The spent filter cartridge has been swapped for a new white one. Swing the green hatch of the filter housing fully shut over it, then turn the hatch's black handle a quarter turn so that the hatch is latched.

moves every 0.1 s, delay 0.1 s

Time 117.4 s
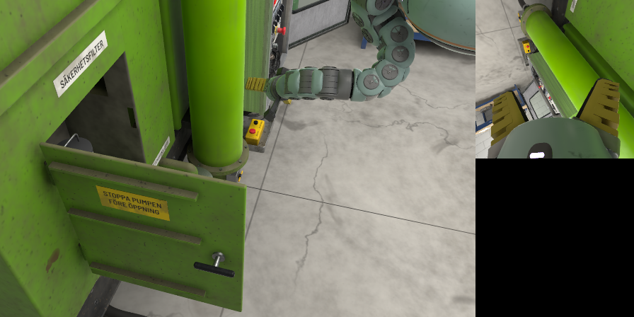C544 R525691520469562572409458496087e581652471

hold
R495498494499502501500
R486496483497506503500
R478493472495509506500
R473491463494512508500
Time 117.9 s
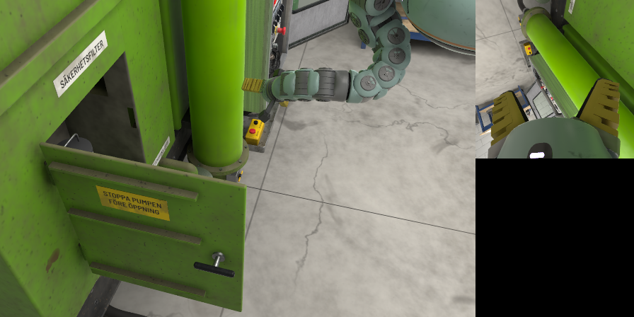C544 R521690515471563571411455503087e578652469

R471489458492513510500
R470487455491514511500
R471486454490514512500
R472485453489513512500
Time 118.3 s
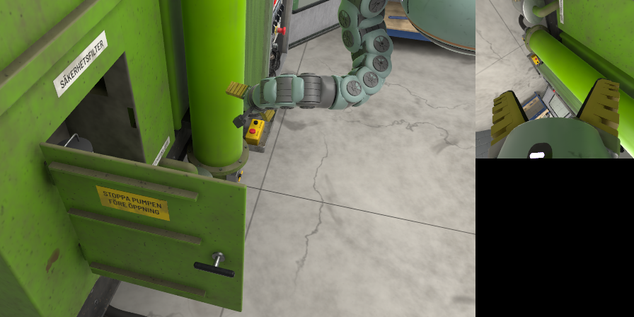C544 R509685497475567569421444525087e565650461

R473483453488512512500
R473481453488512513500
R474479454488511514500
R475478455487511514500
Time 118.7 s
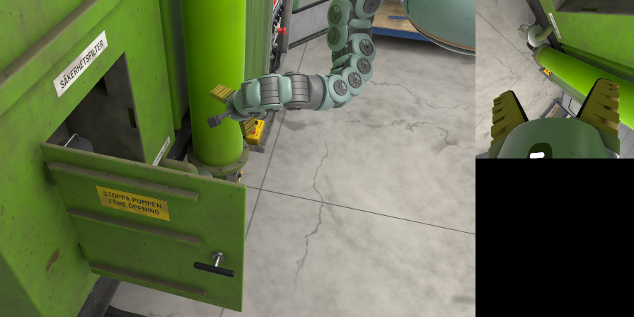C544 R498678477473573563439436548087e553644452

R476476454487510514500
R478474455487509514500
R480472455486509515500
R481471454485508515500
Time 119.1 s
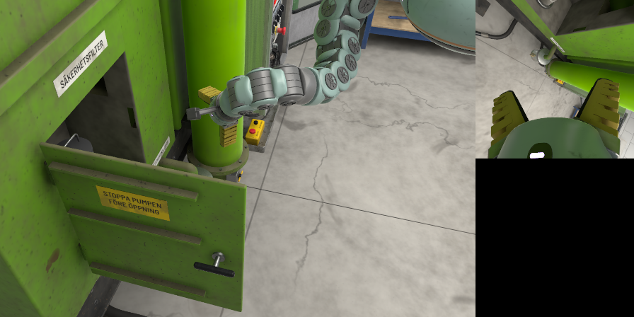C544 R488667458465577553462437567087e544635445

R485471454484508514500
R488471454484508514500
R491472452483507513500
R494474451482506512500
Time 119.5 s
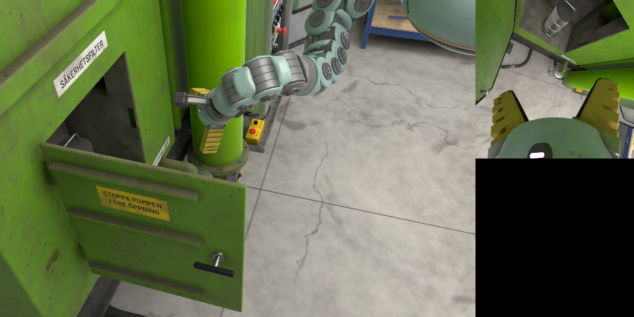C544 R481654438454579541484448584087e538625439

R497476449480506510500
R500479448479505508500
R503483448477505506500
R507490448477505503500
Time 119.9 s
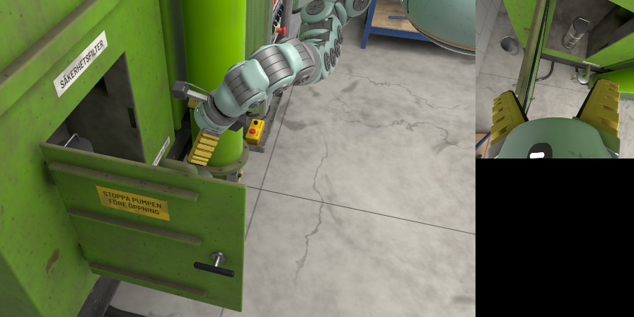C544 R480644416446581522498473596087e535614434

R508494449476505500500
R508498453476505498500
R508503458476505495500
R507506462476505493500
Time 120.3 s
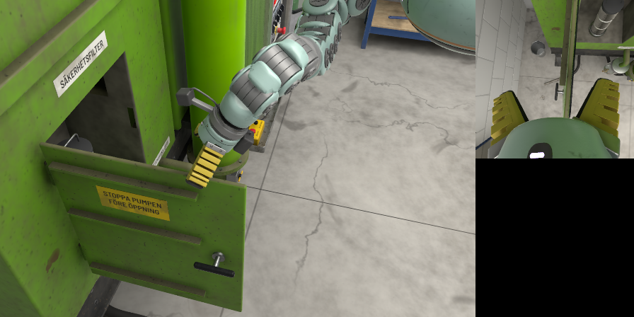C544 R483642395447585498506506600087e533608429

R506509468478507492500
R506512472479508491500
R505516477480509490500
R503519482481510489500
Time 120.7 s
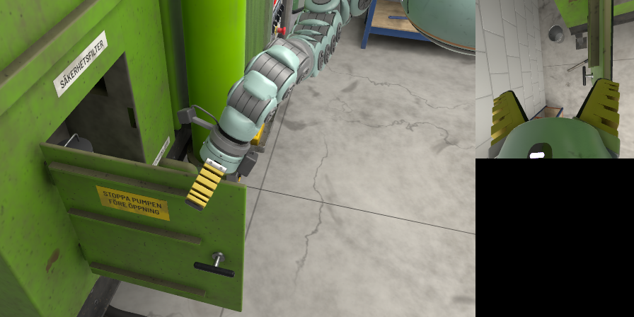C544 R486646382455586477520535592087e530607428

R502522487482510488500
R501525494485511487500
R502526498488511488500
R502525502492510490500
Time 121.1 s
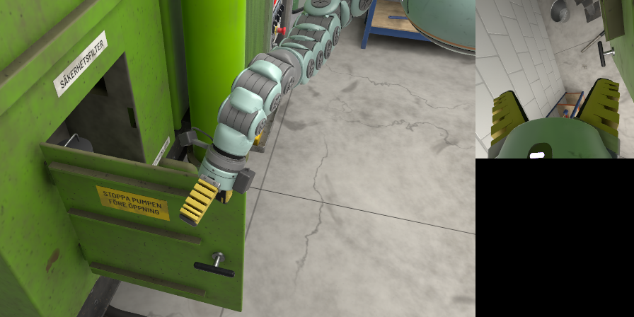C544 R487655377466586463542549577087e527613431

R501519503495507493500
hold
R500502501499501499500
R500500500
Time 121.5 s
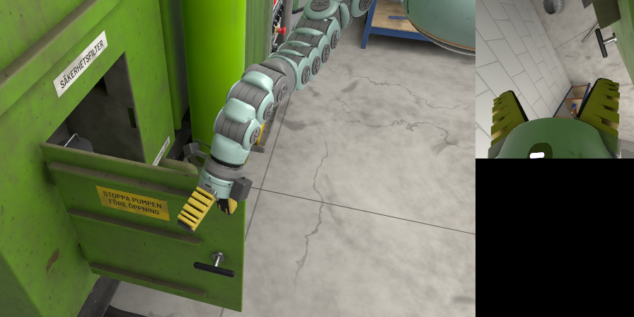C544 R487661378470587460552550569087e525617433

hold
R503500505500502501500
R507500514500505501500e515516508
R510500521499508501500e522519511
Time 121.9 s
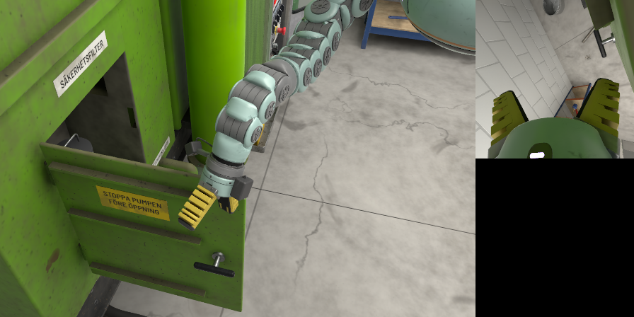C544 R487661379469587461553550569087e526619433

R511499528499511501500e529519510
R513501533499513501500
R512501539499516501500
R511500546499519502500
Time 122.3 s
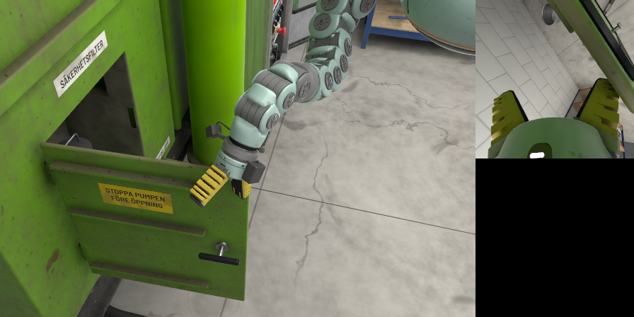C544 R493661392461585464563553557087e539628438

R511501552499521502500e548502509
R509501556500522502500e545497509
R506499562500525502500e539497510
R503502562501525502500e528504512
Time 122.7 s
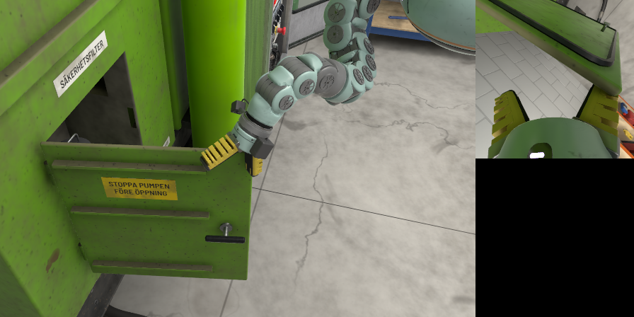C544 R498661414451584476576555535087e556631442

R501501556500523503500
R497500556500523504500
R495500556501522504500
R492499555501522505500
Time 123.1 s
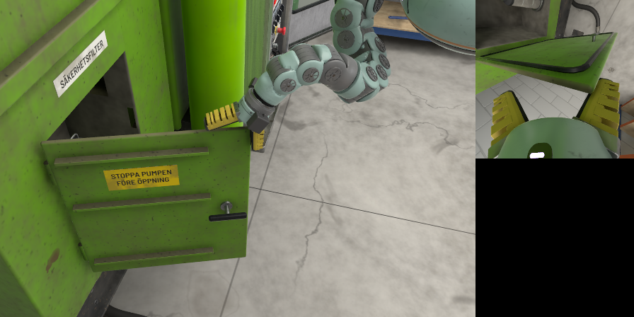C544 R497661438442581493580559508087e565634447

R489499555501521505500
R486499554501519505500
R483498553501517506500
R480498552502515506500
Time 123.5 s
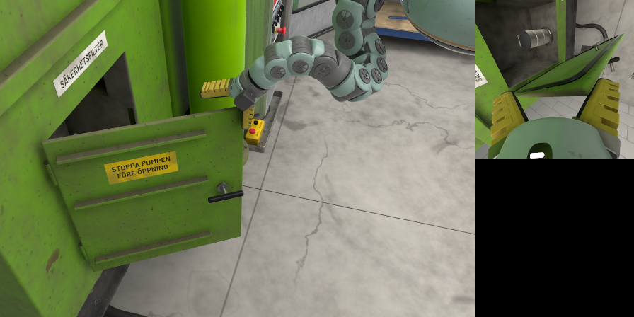C544 R493660461437576512575565485088e563638453

R478499550503512506500
R475499549503509507500
R472498547502506508500
R470497545503504508500
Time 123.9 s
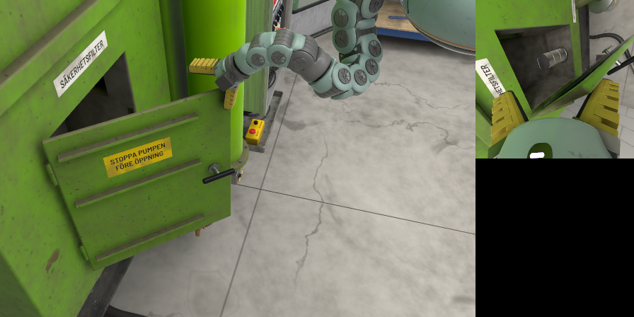C544 R483660483433569525565572476088e555641459

R467497543503501509500
R464497542503498509500
R462496540503496510500
R460496536504495511500
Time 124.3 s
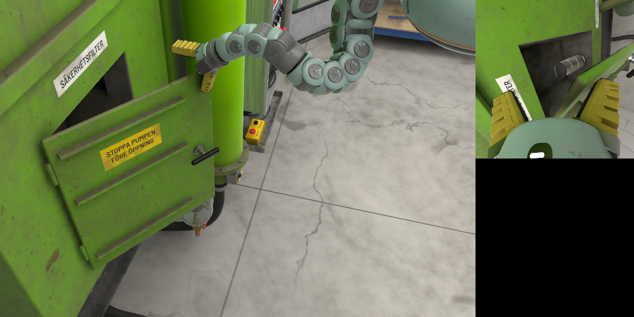C544 R469659501425560529556580479088e544643468

R458496534504495512500
R456496532504495512500
R457496529503496512500
R460497524503498511500
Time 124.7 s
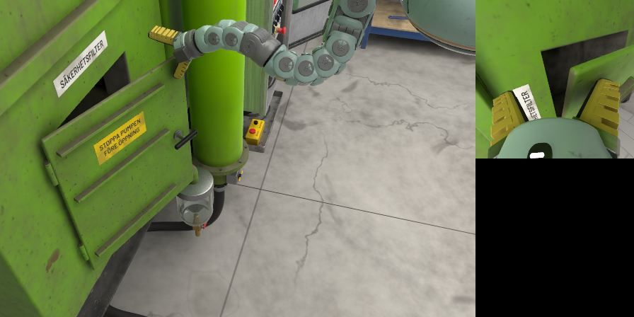C544 R453658515416547527545588486088e531646482

R464498519502499510500
R469498514502500509500
R483499508502501508460
R506500496502500507460
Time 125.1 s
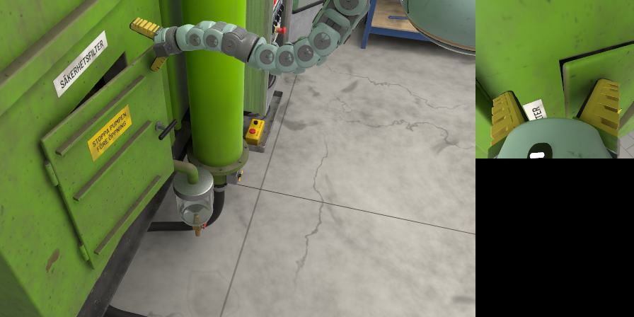C544 R437657525410532529531595491087e522647493

R524505486502499507460
R533511480502498509460
R535516478503498511460
R532521478504499513460
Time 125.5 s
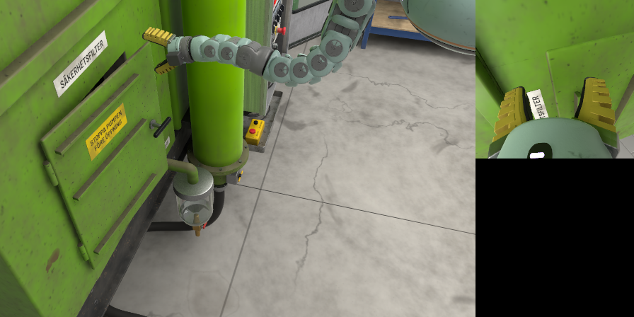C544 R447660519406520529519598494069e531653489

R525523481504499513460
R516522487503499512460
R507516493502499509460
R503508497501499505461
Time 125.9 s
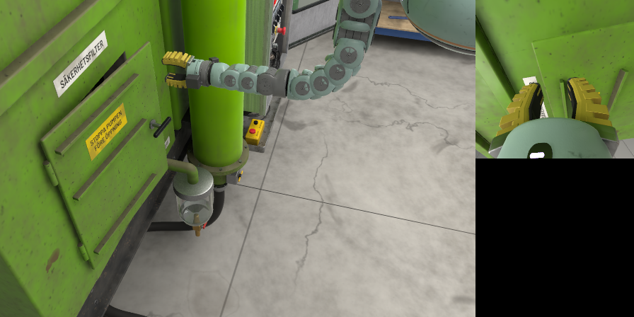C544 R456669513404503528503600499035e545663487

hold
hold
hold
hold
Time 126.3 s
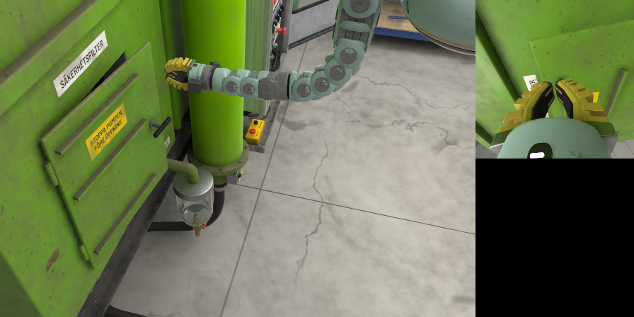C544 R457670512404500527500600500001e547665488

R500502500
R500506500e499506499
R500511500e499512499
R500516500e500517499
